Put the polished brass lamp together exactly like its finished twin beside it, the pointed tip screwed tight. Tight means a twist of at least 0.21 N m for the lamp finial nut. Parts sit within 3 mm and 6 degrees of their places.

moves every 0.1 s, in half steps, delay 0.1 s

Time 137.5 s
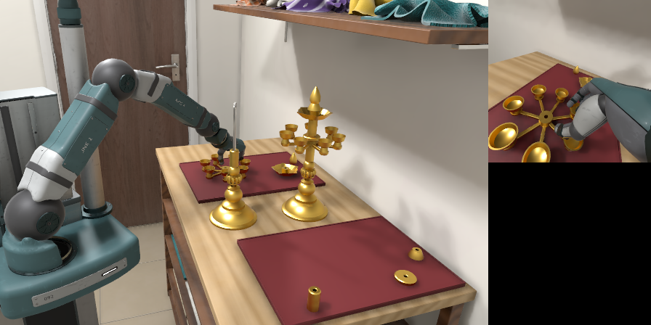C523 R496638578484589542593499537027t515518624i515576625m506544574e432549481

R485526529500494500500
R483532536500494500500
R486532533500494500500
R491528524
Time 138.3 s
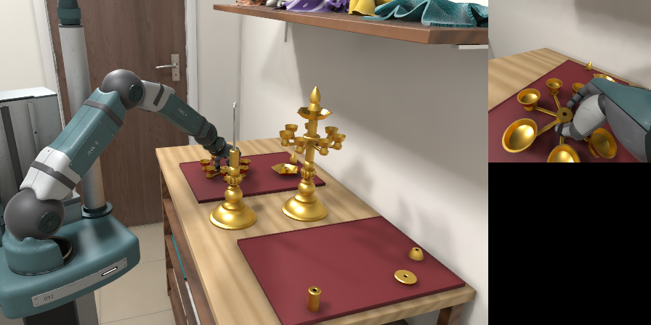C523 R492648587482589542591499542022t515521624i515573625m506544574e434556489

Rt500510500i501487500
Rt500503499i501495498
Rt501513496i502486495m500500497
Rt502523492i503477491
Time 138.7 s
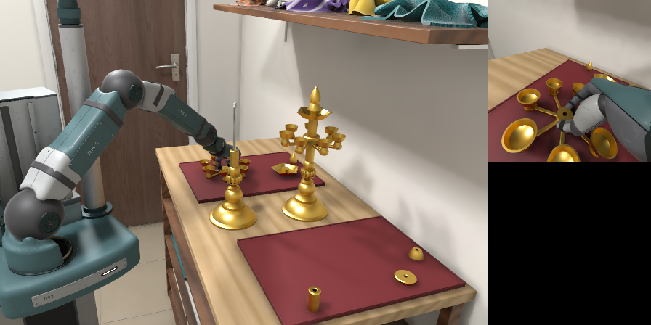C523 R492648587482589542591499542015t515525625i515567627m506544574e434557489

R500502500500500500500t502524492i503476491m500500497
R500502500t503526492i505475491m500500497
Rm500500497
Ri504475491m500500497
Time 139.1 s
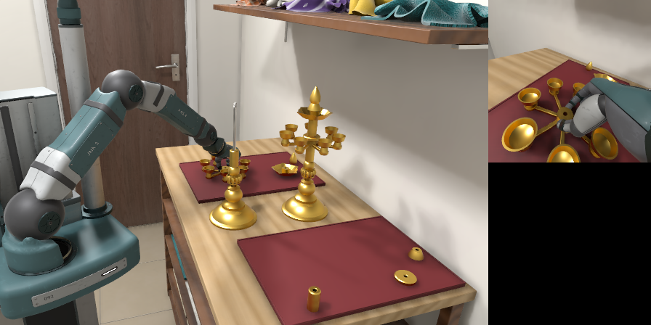C523 R491648587482589542591499542013t516527624i517566625m507544570e434557489

Rm500500497
R498494502
R500488502m500500497
R500484500t502522493i502477492m500500497
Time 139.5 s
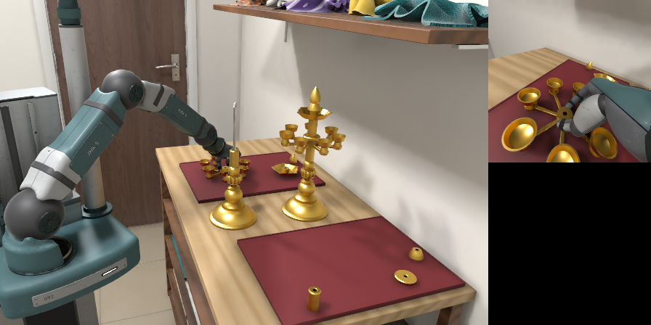C523 R491648587482589542591499542013t516527624i516566625m507544566e434557489

R500482500t503524492i503475491
R500486498t504525491i504474490m500501498
R500488500t503525491
hold
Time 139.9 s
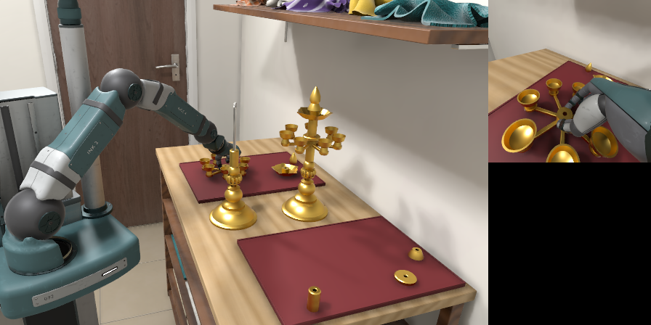C523 R491646587482589542591499542013t516527624i516566626m507544564e433556488

hold
R500494498
Rt506525492
hold
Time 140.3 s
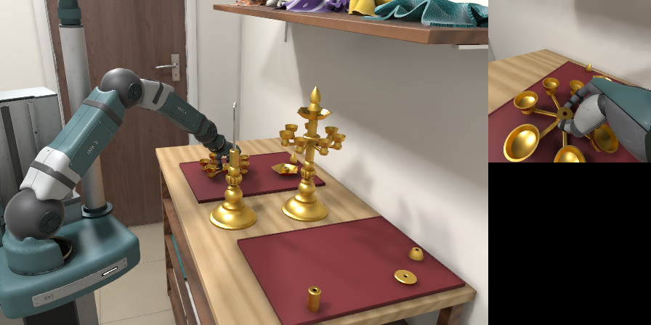C523 R492646587482589542591499542013t514527624i519566626m507545563e433556488

hold
R499478494
R500456488
R501430473500502500500
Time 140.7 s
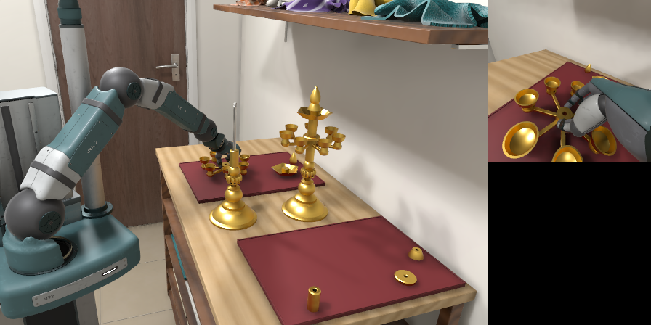C523 R492645587482589542591499542014t515527624i519566626m507545563e433555487

R500416457500504500500t506525491
R501404445500506500500
R502402436500506500500
R503404434500506500500
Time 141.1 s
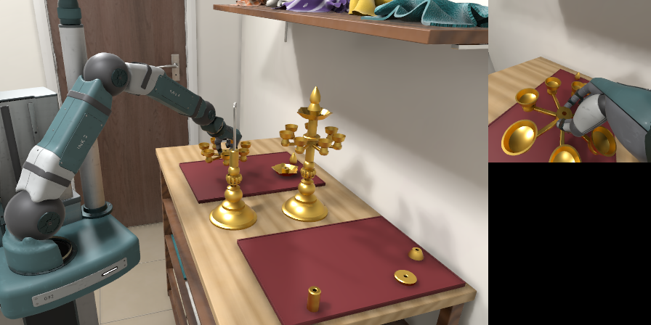C523 R492626578484589542592499539014t517527624i519566626m507545563e428546478

R503404434500508500500
R503404434500508500500
R503406432498508500500
R503406432498508500500
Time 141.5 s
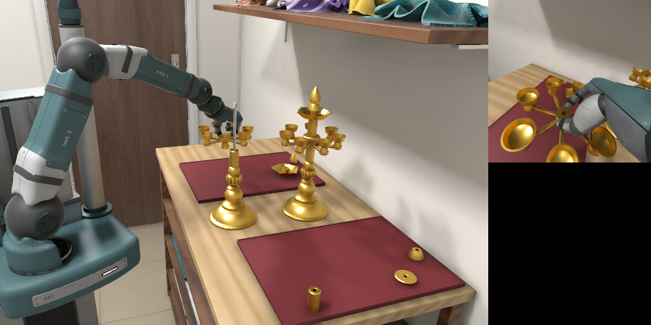C523 R493609566486589543594498534014t517527624i519566626m507545563e421536465

R503406432500508500500
R503404432500510500500
R503404432500510500500
R503406432500510500500
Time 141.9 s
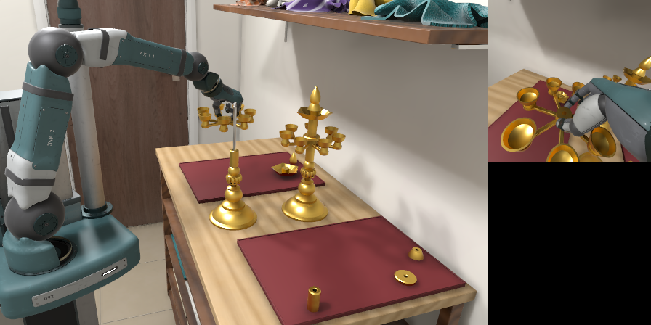C523 R494587550489589544596498527014t517527624i519566626m507545563e413531453

R505406432498510500500
R508408429498510500500
R512412428500512500500
R518426425500514500500
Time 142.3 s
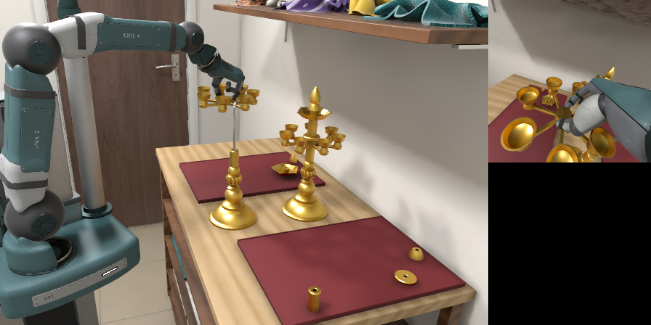C523 R495568535492589545598499520014t518527624i519566626m507545563e406528444

R522444424500516500500
R521466422500516500500t505525491
R517486421500516500500
R513496432498512500500
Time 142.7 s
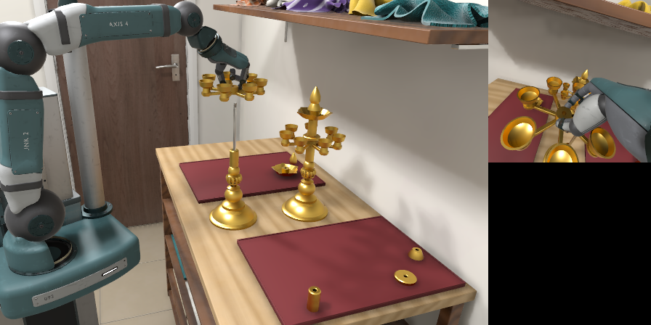C523 R499559519497589546600499508014t519527624i519566626m507545563e402527439

R509498451498510500500
R505500475
hold
hold
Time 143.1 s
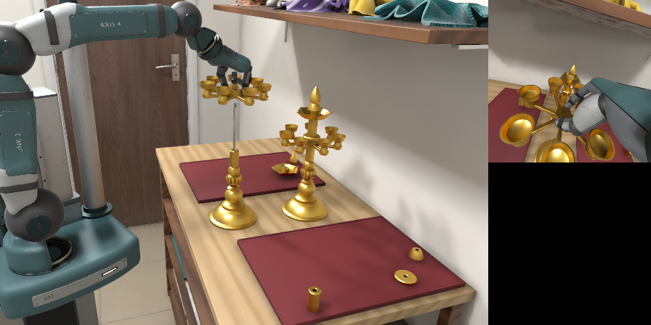C523 R501559511500589545600499503014t520527624i518566626m507545563e398527436

hold
R499506496
R501514494
R499516496
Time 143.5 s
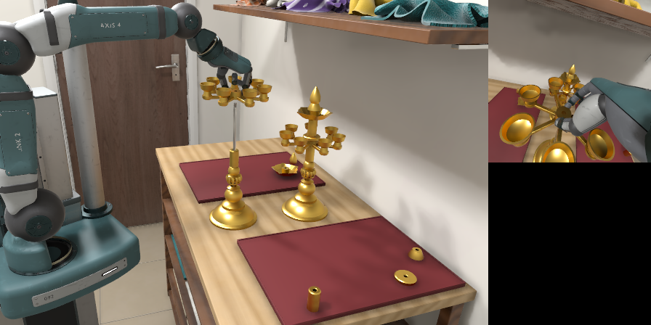C523 R501561510500589545600499503014t520527624i518566626m507545563e398527436

R500514498
R498518498t501525491
R500524498
R500544500502500500500
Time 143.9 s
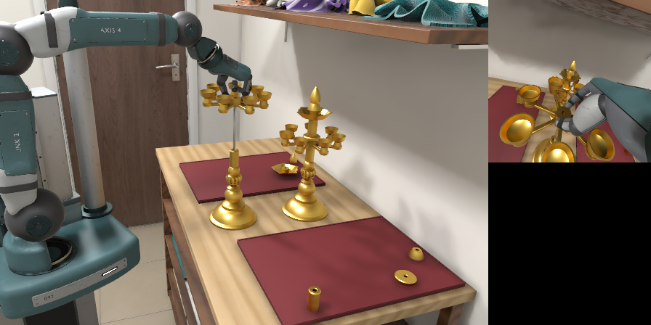C523 R501565510500589545600499503014t520527624i518566626m507545563e397527436

R500566500
R500582500
R500586498
R500582498
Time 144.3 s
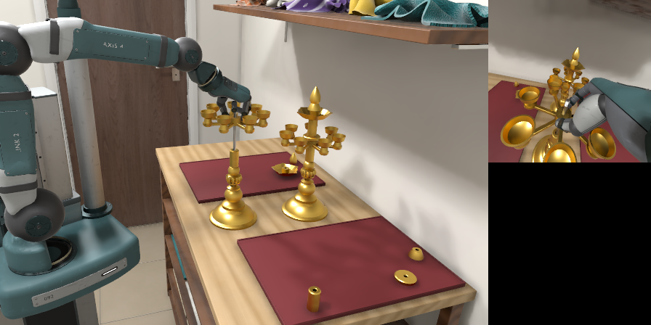C523 R501580510500589545600499502014t519527624i518566626m507545563e397527436

R500572498
R500550498
R500528498
R500514498
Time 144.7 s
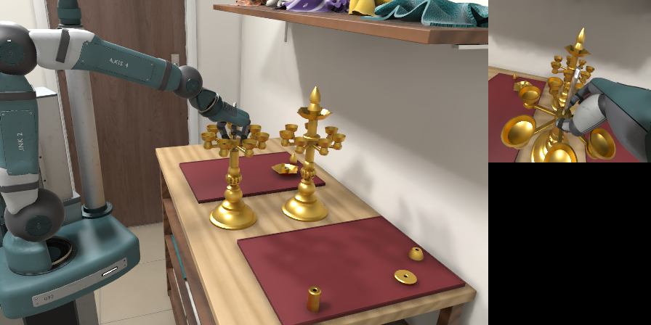C523 R501594510500589545600499502014t519527624i518566626m507545563e399527437

R500512500t502520494i501480493
R500506500t500507498i499493498
R500500498500500500500t500499500i500501500
Rt500497500i501503500
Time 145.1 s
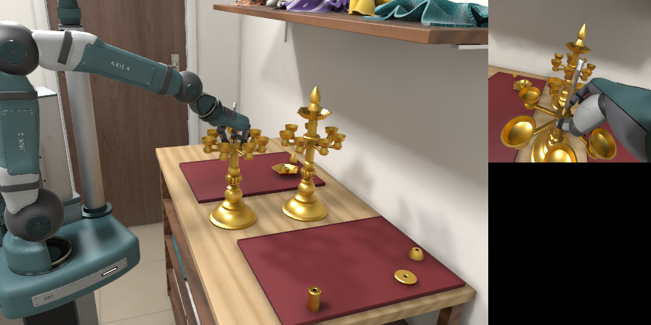C523 R501596510500589545600499502015t519526624i518566626m507545563e400527438

Rt500496500i501505500
Rt498492500i499509500m500499505
Rt497494500i497507500m500499506
Rm500500506
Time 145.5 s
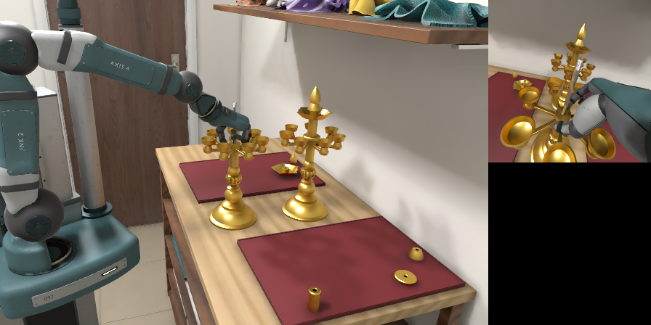C523 R501596510500589545600499502025t518519624i518574626m507544566e400527437

Rm500500506
Rt499500500i499500500m500500505
hold
Rm500500502
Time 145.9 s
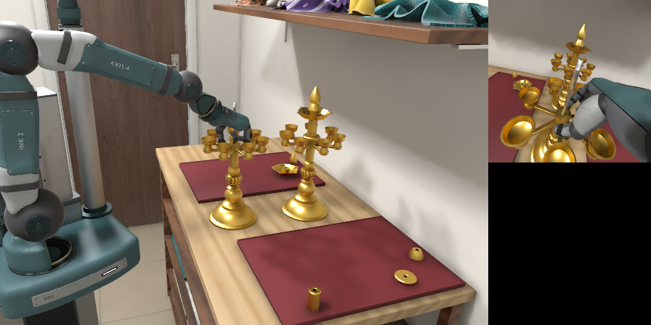C523 R501596510500589545600499502028t516517624i516576626m507544573e400527437

R500500500i499500499
R500498500t499501500
R500484500
R500468498
R505462485500504500500i500500501
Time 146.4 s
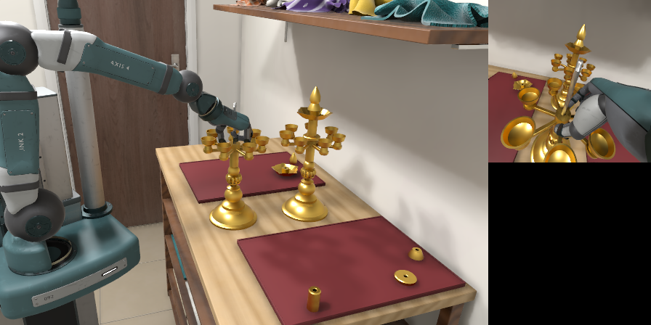C523 R501595510500589545600499502027t515518624i515576625m507544574e400527437

R512462469500508500500
R523464449500514500500
R531468429500518500500
R540484411500522500500
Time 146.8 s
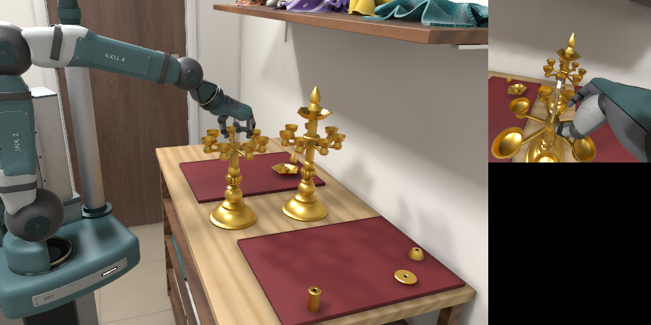C523 R503588506502589545600499498027t515518624i515576626m507544574e397527436

R548504401500524500500
R554522402498524500500
R557536405498524500500
R559546407500524500500
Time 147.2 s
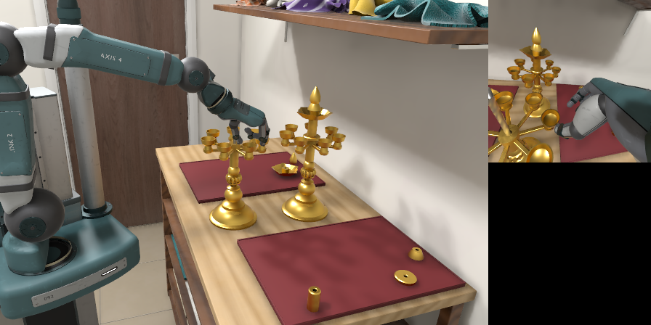C523 R513587486510589545598499480027t515518624i515576626m507544574e397527436

R561550408500522498500
R562552410498520498500
R562554412498520500500
R561554417500520500500
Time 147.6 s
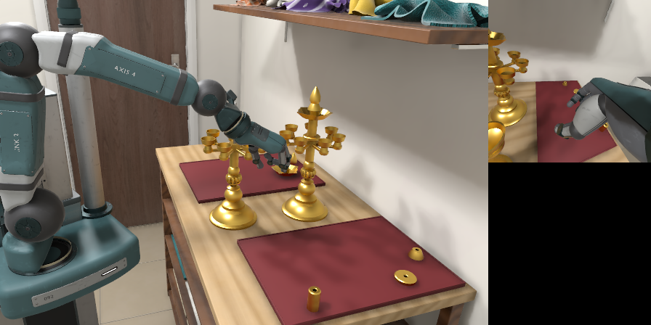C523 R526597468517589542594499465027t515518624i515576626m507544574e405528437

R556550422500516498500
R541540439500512498500
R526526458500508498500
R514512477
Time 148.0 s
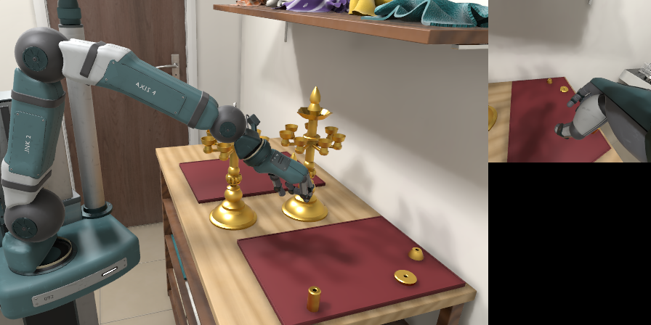C523 R537607453522589540589499454027t515518624i515576626m507544574e416530437

R506504489500502500500
hold
hold
hold
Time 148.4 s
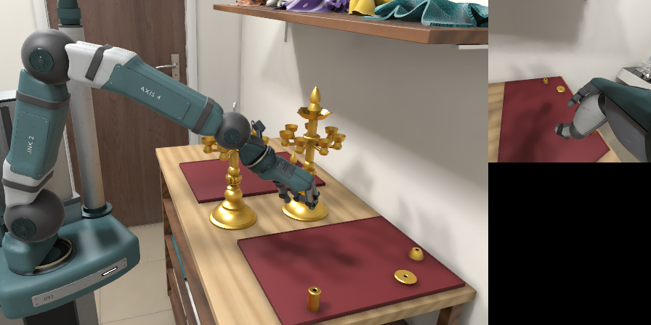C523 R539608450523589540588499452027t515518624i515576626m507544574e419530437

hold
B502500504
B508500518
R500500500 B516501536
R500500502 B523501552
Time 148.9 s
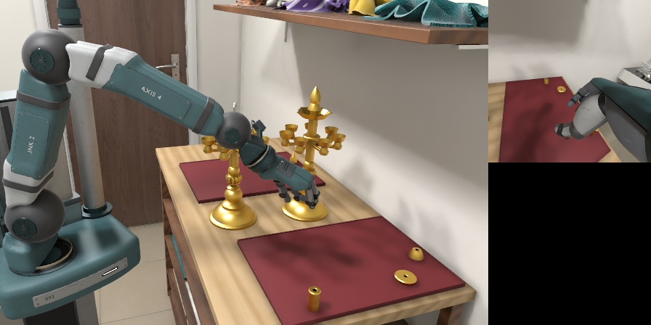C523 R540608452522589540589499454027t515518624i515576626m507544574e420530436

B527501560
B528502562
B526501557
B520501544
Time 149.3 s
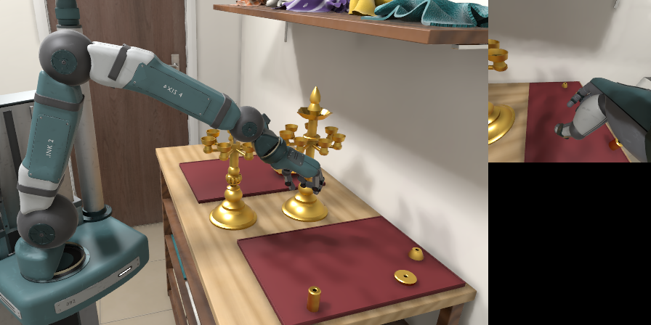C523 R544608468516589543594499467027t515518624i515576626m507544574e429530435

B512500526
R498500500
R500500498
hold
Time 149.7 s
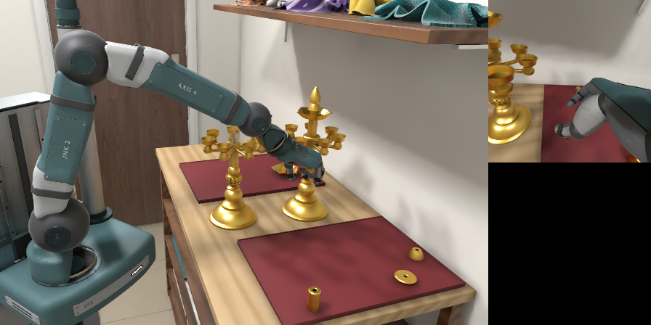C523 R546608480511589544598499478027t515518624i515576626m507544574e434530434

hold
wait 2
Rt500499500i500501500
Rt500494501i500507501
Rt500484502i500517501
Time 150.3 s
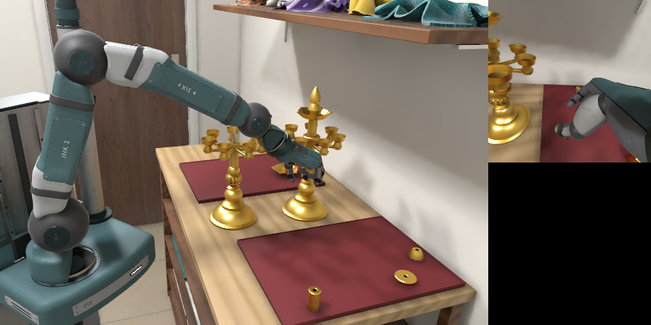C523 R546608480511589544597499478027t515518624i515576626m507544574e434530434

Rt500476500i500523499
Rt500477497i501521497
hold
hold
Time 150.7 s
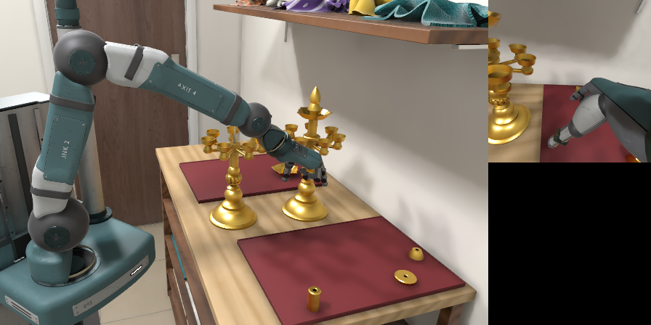C523 R546608480511589544597499478062t515495625i515600625m507544574e434530434

hold
hold
hold
R512508487500504500500t500504501i500498501
R526518475500508500500t500516501i499489502
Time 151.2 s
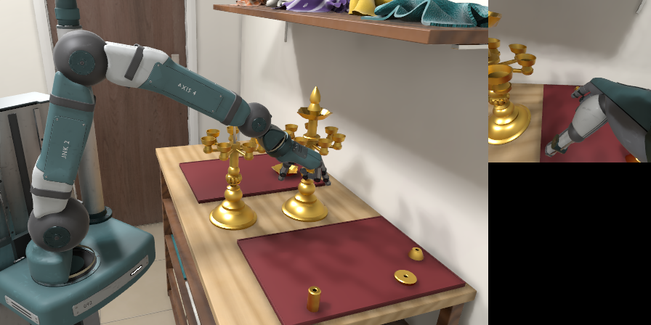C523 R546608480511589544598499478072t515488623i515605624m507544574e434530434

R544532457502512500500t500517498i499489501
R560542443502516500500t500513494i500487497
R570548433502518500500t500511488i500490492
R572552429502518500500t501508488i501488486
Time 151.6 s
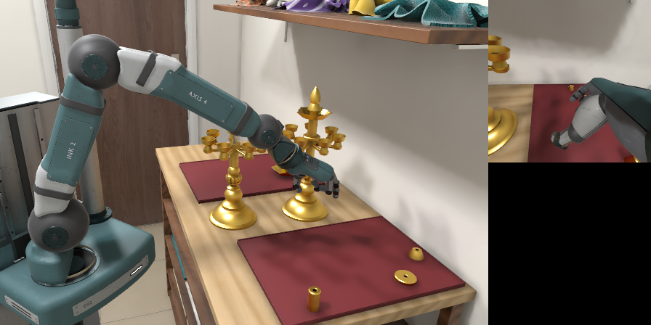C523 R553613473514589544596499472050t515504623i515594626m507544574e441532435

R571552427502518498500t500506500i500493498m500500499
R573552425502516498500t500500499i500499496m499500500
R573552425502516498500t500504496i500498499
R573550427502516498500t500510492i501491496m500500498
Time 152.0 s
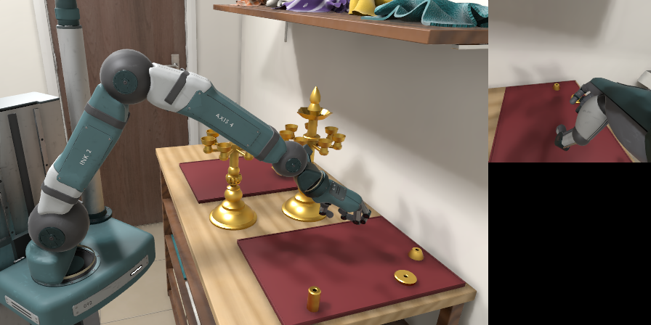C523 R570626457520588543591500458033t515514615i515581617m506544574e456539433

R573550427502516498500t501516493i502485496m500500497
R573552425502514500500t500497502i500502500m500500501
R569550427502514500500t500490501i499508497
R565544434502512498500
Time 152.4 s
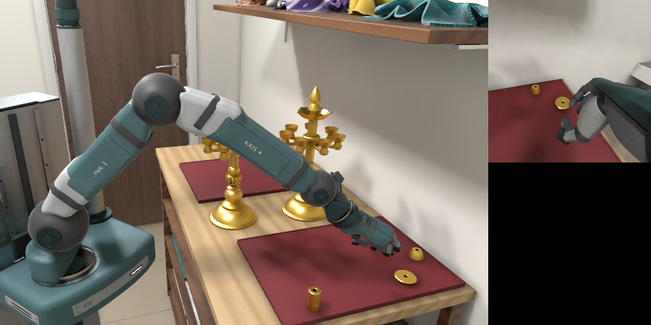C523 R586636442525587542586500449018t516525608i517571612m506544572e470549430

R549534450502510498500t500495499
R532522465
R515510481
R504502491500502498500
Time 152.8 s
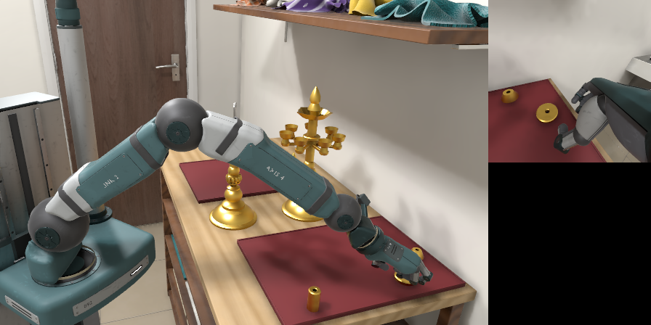C523 R597644432528587541582501443033t516514609i515580610m506544574e479558426

hold
hold
hold
R500500500
hold
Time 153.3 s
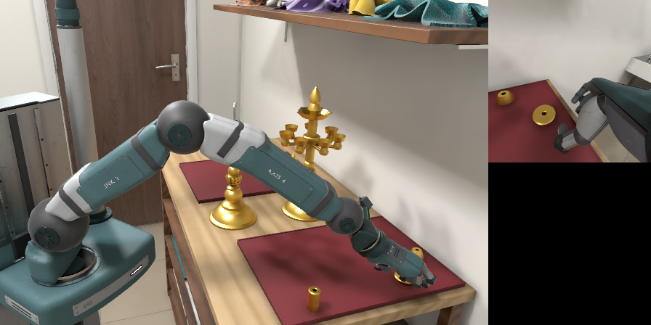C523 R597644431529587541582500442033t516514609i515580610m506544574e479559426

hold
R506506511500498500500
R515512524500496500500
R526520538500494500500
R529526545500494500500
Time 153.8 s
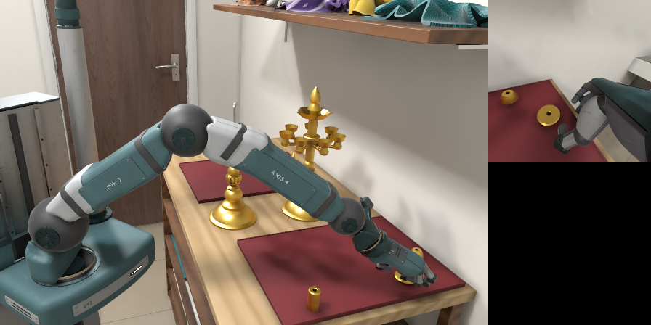C523 R600646434528587541583500444033t516514609i515580610m506544574e481560427

R526528540500494500500
R518526529500496500500
R509524517
R503522506
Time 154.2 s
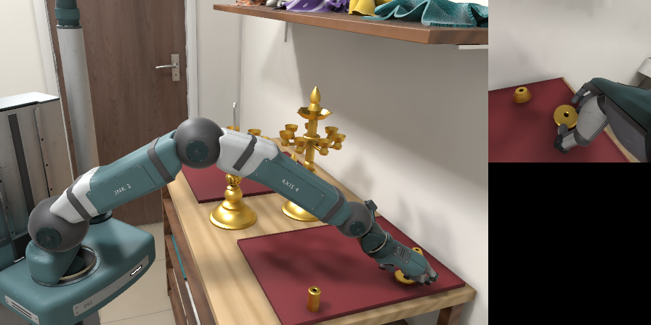C523 R604652442526587542585500447033t516514609i515580610m506544574e486567430

R502512502
R500504500
hold
Rt500505498i501494498
Rt502512497i502488498
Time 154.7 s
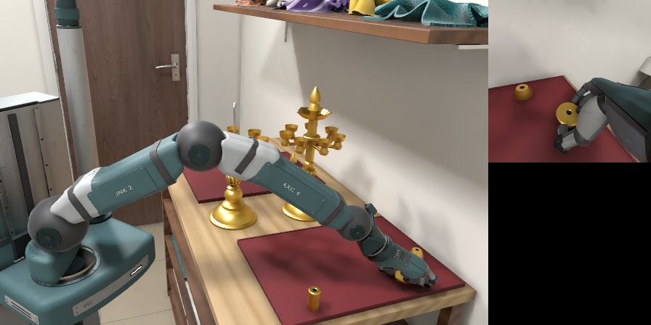C523 R605654442526587543585500447033t516514609i515580609m506544574e487569430

Rt501512498
Rt499500500i499502500
Rt499502500i500499499m500500498
Rt499505499i500496498m500500497
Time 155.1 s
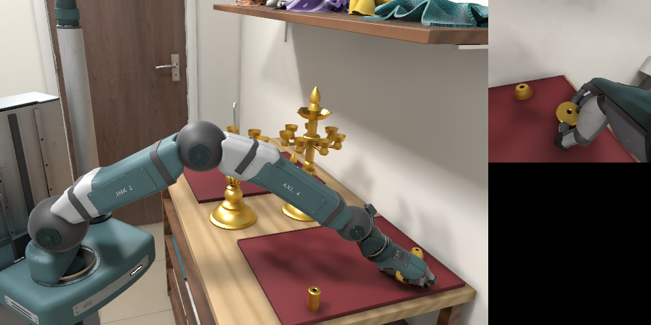C523 R605654442526587543585500447028t516517608i516576609m506544574e487569430

Rt500505500m500500497
Rt500508498i501493498m500500497
Rm500500497
Rm500500497
Rm501500497
R500498500
R502490502m500500497
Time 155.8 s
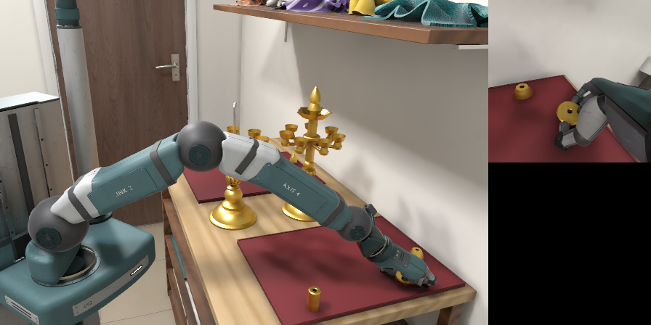C523 R605654442526587543585500447028t516518607i516576608m506544568e487569430

R505478507500498500500
R512468520500496498500t501507498m500500497
R521464535500494500500
R535464554500492500500
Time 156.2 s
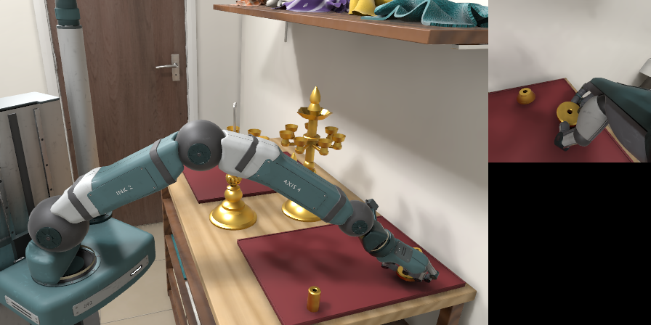C523 R606650444526587543585500448028t516518607i516576608m506544565e486569431

R546468568500490500500m500501499
R546476570500490500500
R541486565500492500500
R532492549502494498500
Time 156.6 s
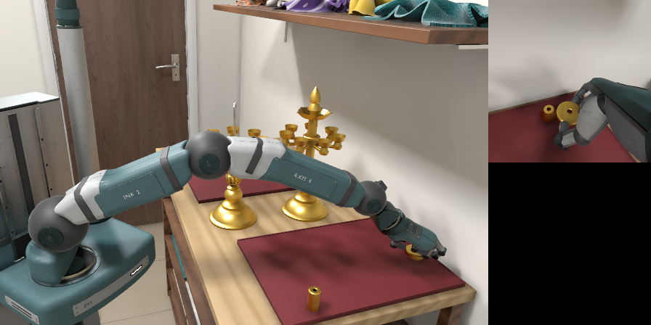C523 R613645455523587544588500453028t517518607i516576608m507545563e491577436

R521496535502496498500
R509498517
hold
hold
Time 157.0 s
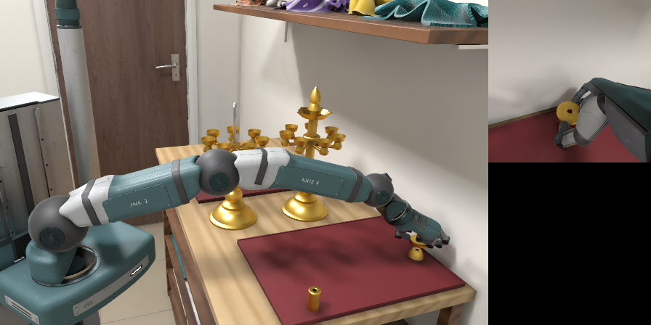C523 R619643465522587545590500456028t517518607i516576608m507545563e494587439

hold
R500512500
R500526500
R500530500
